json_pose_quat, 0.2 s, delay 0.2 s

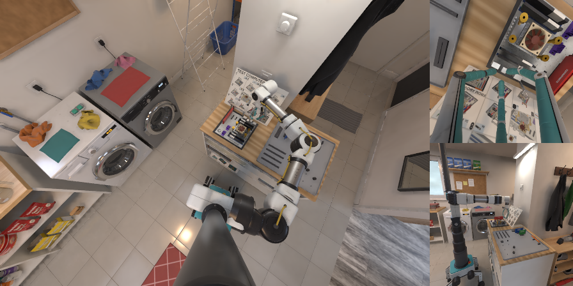R 678 -52 125, -3 0 -100, 26 96 -1, 27, tips 0 -20 200, 17 10 200, -17 10 200. Base. Camera 38 16 1063, 33 13 -93, 37 -93 0
{"arm": {"position": [0.678, -0.052, 0.125], "rotation": [0.014, -0.134, -0.991, 0.003], "gripper": 0.027, "thumb": [0.000, -0.020, 0.200], "index": [0.017, 0.010, 0.200], "middle": [-0.017, 0.010, 0.200]}, "base": [0.000, 0.000, 0.000]}

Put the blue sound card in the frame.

{"arm": {"position": [0.688, -0.182, 0.127], "rotation": [0.005, -0.123, -0.992, 0.003], "thumb": [0.000, -0.020, 0.199], "index": [0.018, 0.010, 0.199]}}
